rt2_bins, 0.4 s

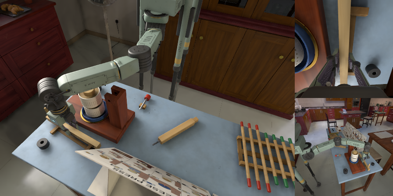R 882 -124 839, 0 0 -100, 100 -8 0, 23. Base. Camera 1126 335 1518, -62 -25 -75, -41 91 3

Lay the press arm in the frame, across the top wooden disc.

0 127 129 163 128 128 130 227 128 128 128
